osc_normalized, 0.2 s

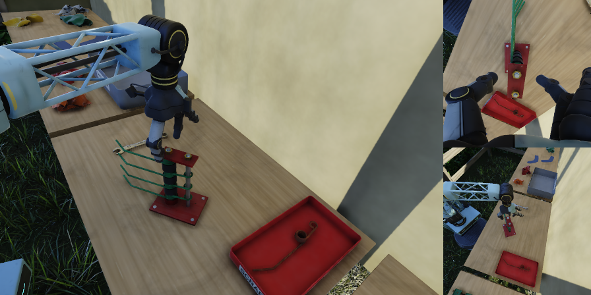R 618 270 255, 0 1 -100, 60 80 1, 80, tips 0 -53 176, 30 125 157, 0 51 178, -30 123 158. Base. Camera 534 -294 716, 30 71 -64, 94 -33 9

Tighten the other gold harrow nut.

[-0.001, 0.006, -0.024, 0.091, -0.050, 0.279, 0.08, 0.000, 0.044, -0.028, 0.000, 0.000, 0.000, 0.000, -0.039, -0.024, 0.000, 0.000, 0.000, 0.000, 0.000, 0.000]
